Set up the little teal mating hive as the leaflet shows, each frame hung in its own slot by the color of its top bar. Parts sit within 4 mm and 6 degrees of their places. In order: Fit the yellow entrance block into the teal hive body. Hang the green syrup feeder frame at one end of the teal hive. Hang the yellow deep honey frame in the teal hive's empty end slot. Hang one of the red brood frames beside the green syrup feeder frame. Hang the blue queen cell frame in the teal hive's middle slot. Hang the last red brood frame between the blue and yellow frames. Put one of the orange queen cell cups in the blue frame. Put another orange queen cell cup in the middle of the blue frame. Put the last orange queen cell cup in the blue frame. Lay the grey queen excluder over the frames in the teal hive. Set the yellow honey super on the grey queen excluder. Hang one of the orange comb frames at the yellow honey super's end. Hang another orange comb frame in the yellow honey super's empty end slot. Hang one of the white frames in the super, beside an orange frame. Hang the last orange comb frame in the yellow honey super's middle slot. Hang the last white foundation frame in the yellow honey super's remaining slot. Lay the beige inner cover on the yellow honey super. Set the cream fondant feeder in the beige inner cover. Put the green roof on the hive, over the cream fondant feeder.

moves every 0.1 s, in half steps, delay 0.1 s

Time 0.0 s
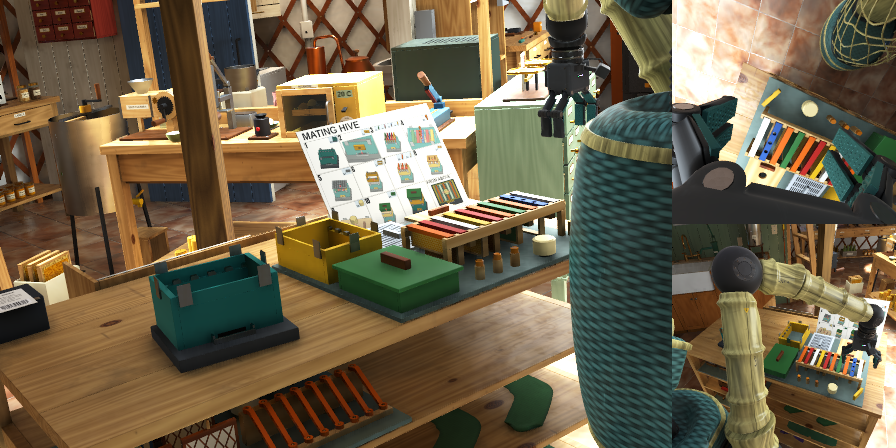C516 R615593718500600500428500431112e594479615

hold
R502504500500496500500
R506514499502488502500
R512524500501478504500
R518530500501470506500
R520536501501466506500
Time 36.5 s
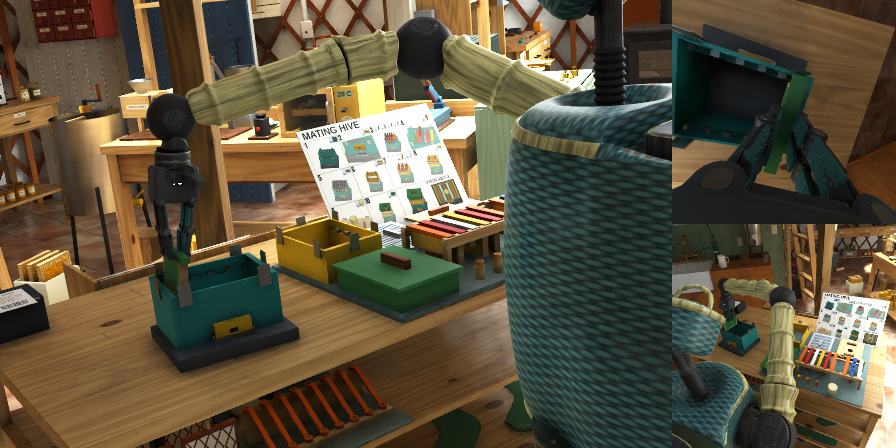C516 R417612635490599489411486456017e538538673

R501546496e493518505
R501536496e496514503
R500528500e496512503
R499522504502500500500e496512503
R498516502504500503500e498504500
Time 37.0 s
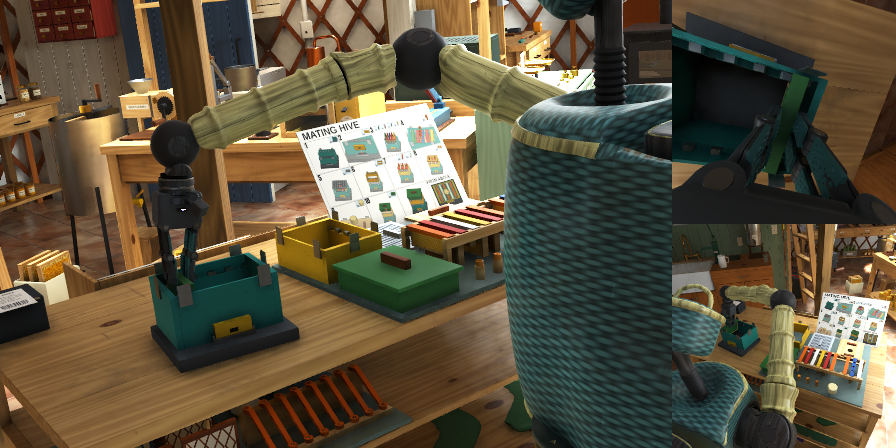C516 R417623634489599489411486456017e536543674

R498512498506500503500
R497508496506500503500
R495508495506500503500
R497512496
R498512498
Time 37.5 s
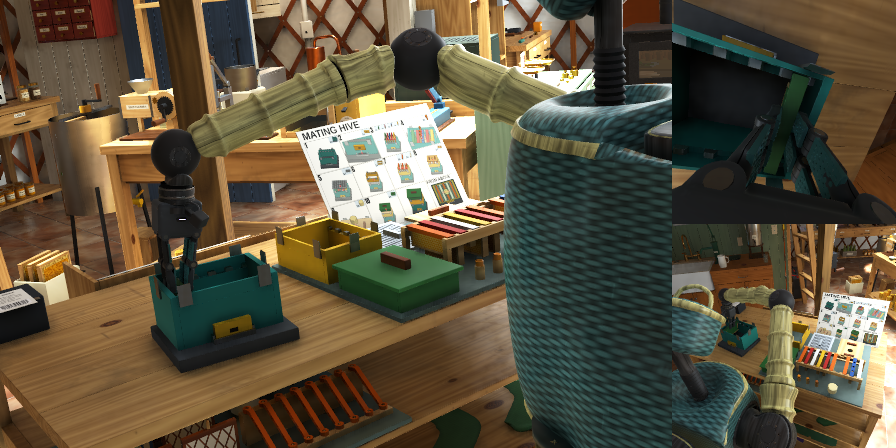C516 R416626634487599494411486456017e535543673

R500508500
hold
hold
R500500500500500500500
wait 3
R500500500500500500510
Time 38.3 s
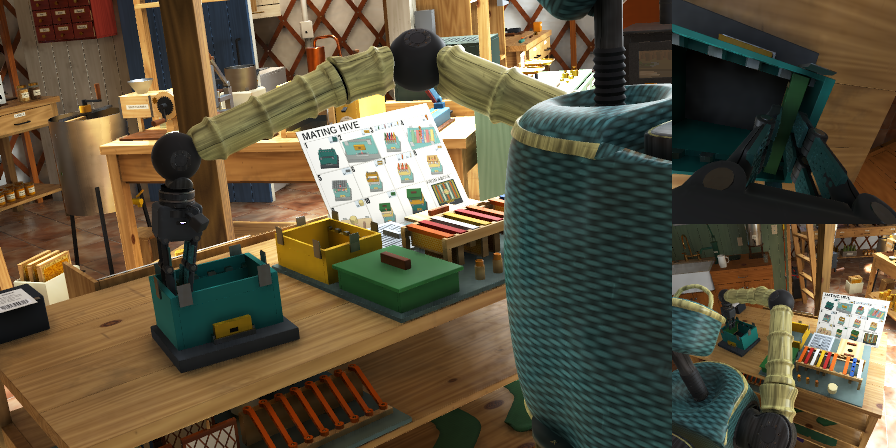C516 R416627633487599494411486456017e535543673

hold
hold
R498488500
R502472502502500500500
R509450505502500500493
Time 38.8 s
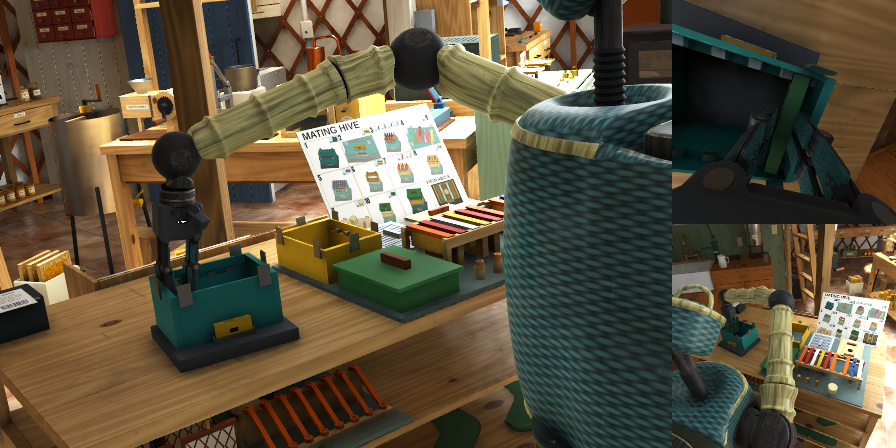C516 R416626634487599494411486456026e535543673

R519438509e523470509
R543448526500498500500e544466532
R571466544500498498500e564462551
R590480552500498498500e575462560
R596492553501496496500e578470563
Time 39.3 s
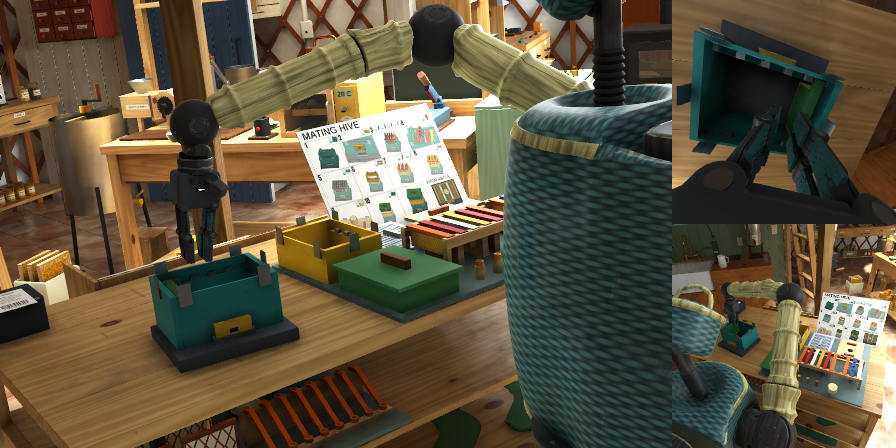C516 R428614641488599495412487455020e545534678

R596498555e579476559
R594502555501498496503e580478555
R594502555501498496500e580482553
R596500555501496496500e582484549
R596502553501496494500e585488545
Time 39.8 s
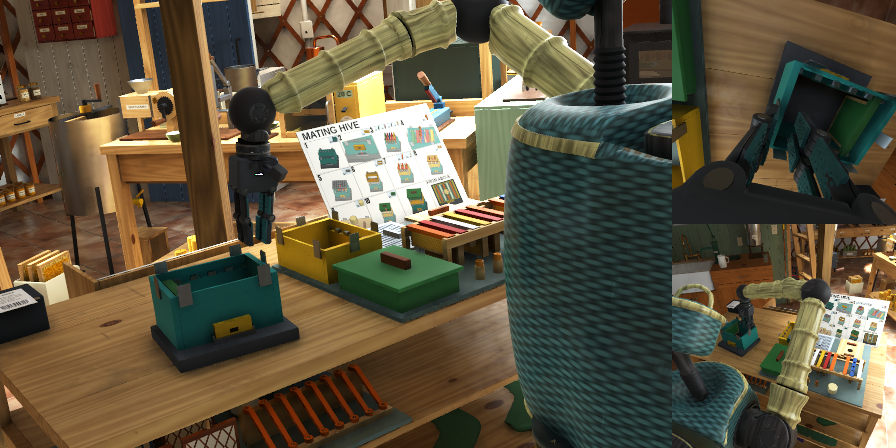C516 R453613655489599496413489452023e567526694

R594500553e585490543
R594500555501498496500e587490542
R596502555501496496500e588494538
R596504555503496494500e588498534
R594504555e589500532
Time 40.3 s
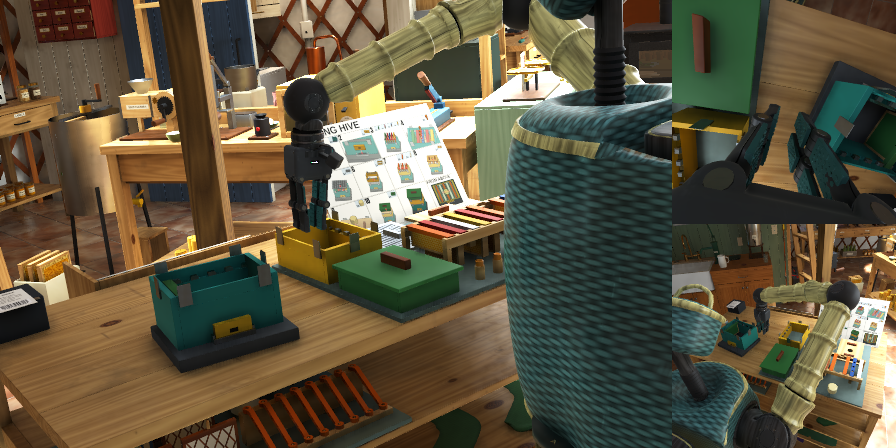C516 R479614670492600497414491450023e591523706

R594504555501498496500e591502530
R594504553501496496500e593504526
R594504553501496496500e592508522
R594504555503498494500e594510520
R594504555503498494500e595512516
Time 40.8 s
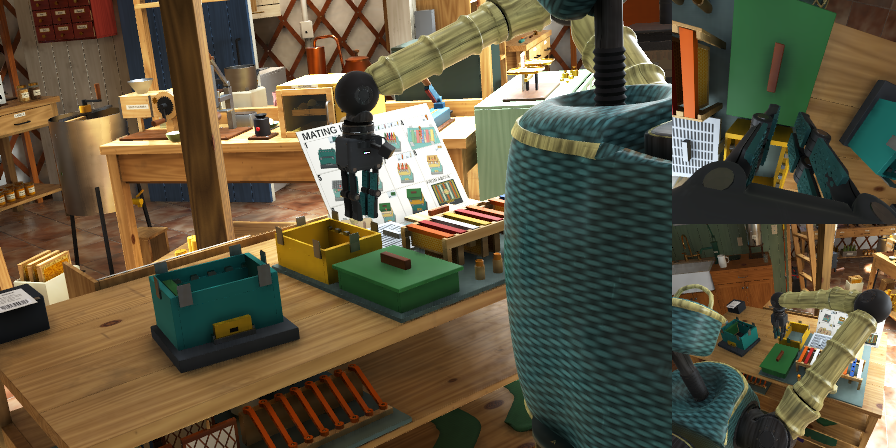C516 R504615685494600498415494447023e617524714

R594504553501496496500e597514515
R596504555501496496500e597518511
R594504555503498496500e598520507
R592504552503498496500e596524503
R594504553501496494500e595526500
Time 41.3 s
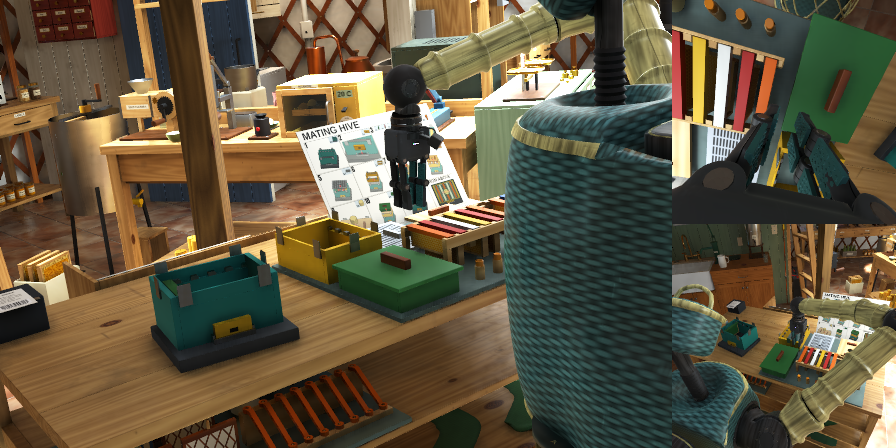C516 R530616700497600499417497445023e644529718

R594504555e595530498
R592508554503498496500e594530494
R581514547503498496500e580530492
R566518537503498496500e563530494
R543520526
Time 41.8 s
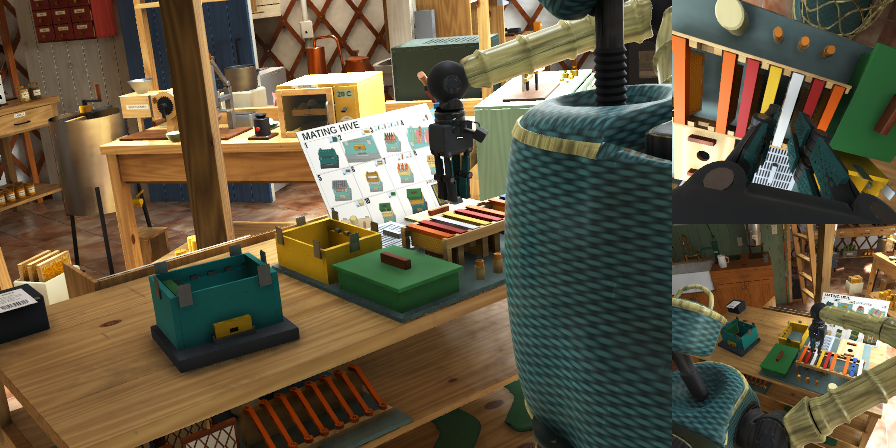C516 R553618714499600500418499443023e670537717

R524522513
R509516505500498498500
hold
hold
hold
R500500500
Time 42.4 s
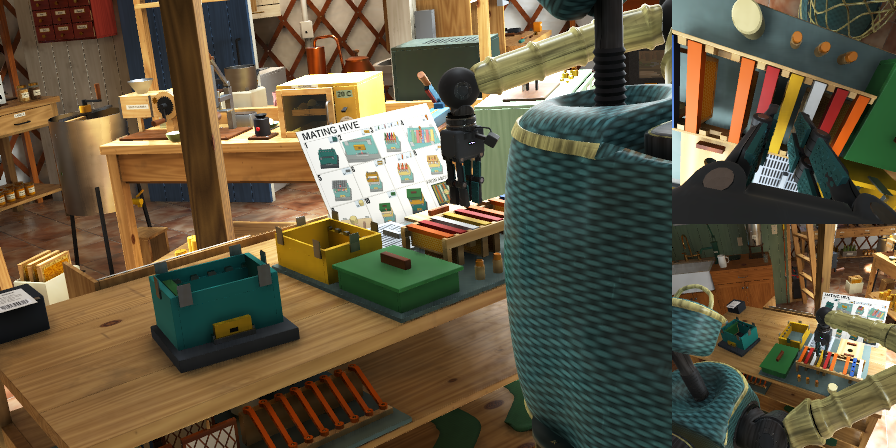C516 R558622717500600500419500442023e676541717

hold
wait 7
R499518496
R499536496
R498540498500502500500
R498532498e495512507
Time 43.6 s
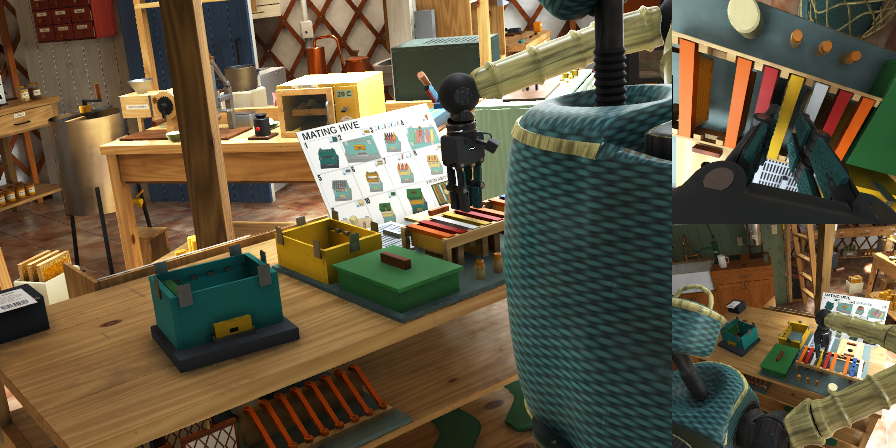C516 R558626717500600500419501442023e675542718

R500526498e497514508
R500520498e497512506
R500512500
hold
hold
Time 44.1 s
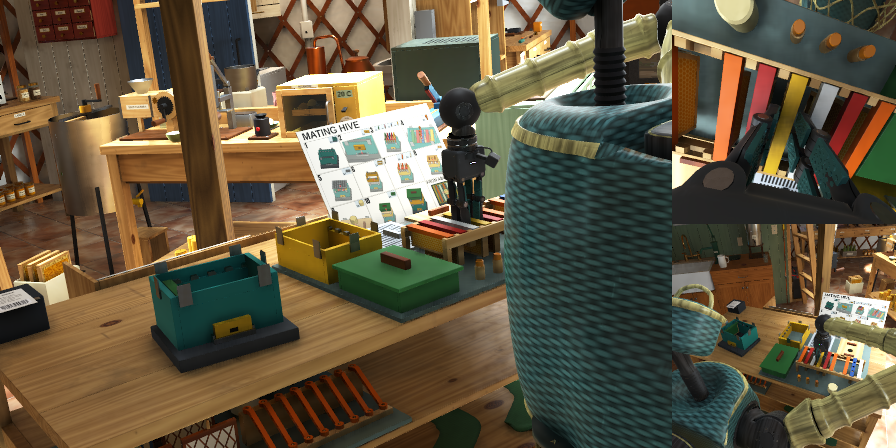C516 R558633717500600500418500443023e674545719

R498498498500500500486
hold
hold
hold
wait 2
R500474498
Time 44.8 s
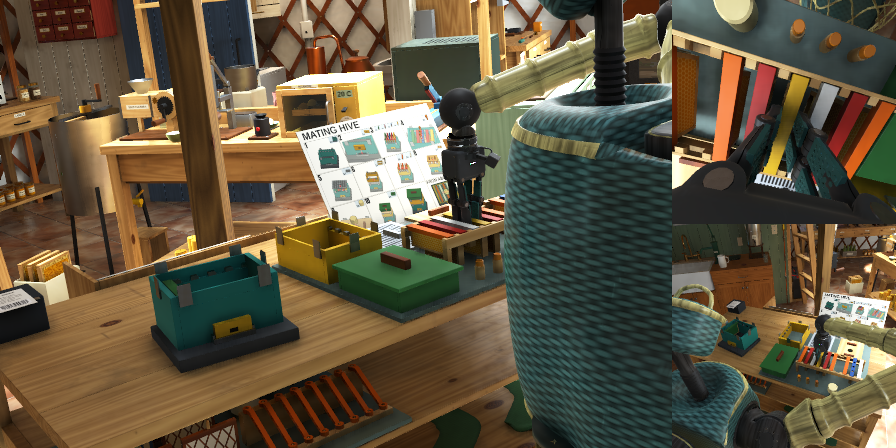C516 R558633717500600500418500443017e674545719

R500446500
R500418500e510476485
R497404496e504474484
R478406487500500498500
R457420476
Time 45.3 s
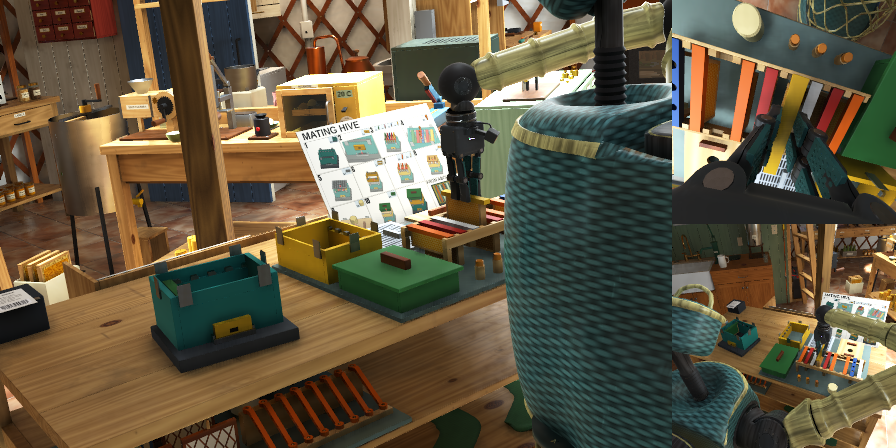C516 R558617716500600500418500443017e677540716

R431446461501502496500e426448496
R414468448501504496500e403450499
R406486445501504496500e393454500
R406490445500504498500e392460496
R407492443500504498500e392466492
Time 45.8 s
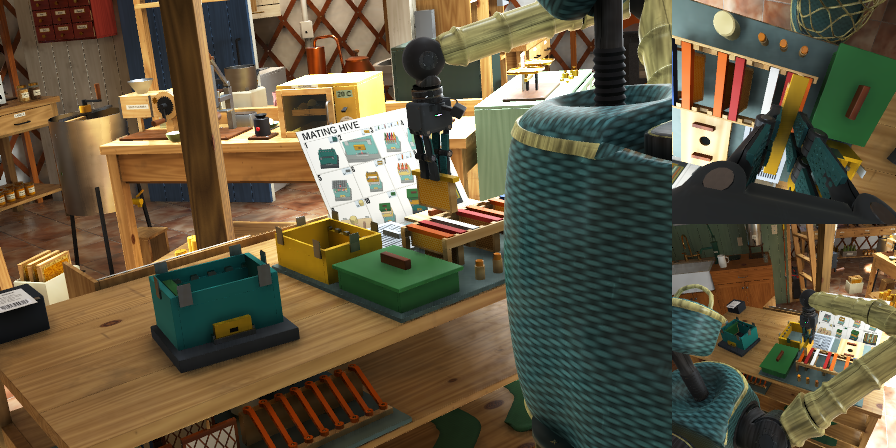C516 R539604705503600501417503444017e656526715

R406490445500504498500e393470488
R406490445500504498500e393472484
R406492445500504498500e394476480
R407492443500504498500e392480476
R406492445500504498500e394484474
